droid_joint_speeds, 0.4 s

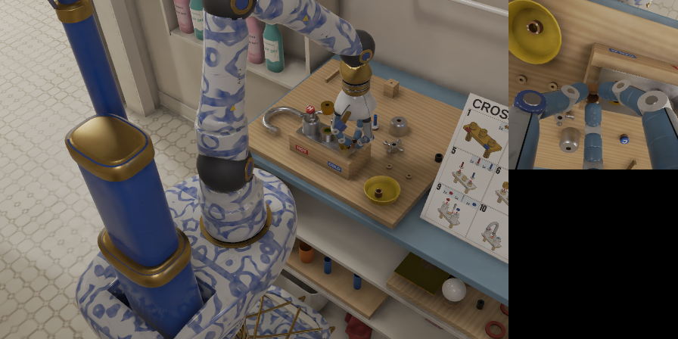R joints -21 9 -40 128 9 45 -98, 380 -96 866, 0 0 -100, 29 96 0, 12, tips 0 -14 146, 12 7 146, -12 7 146. Torso joints 432. Base. Camera -485 -652 1799, 49 52 -70, 65 -76 -10

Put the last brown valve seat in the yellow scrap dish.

[0.55, 0.35, -0.09, -0.01, 0.42, -0.20, -0.95, 1.00, 0.000, 0.007, -0.003, -0.007, -0.004, -0.004, 0.009, -0.006, -0.004, 0.001, 0.000, 0.000, 0.000]
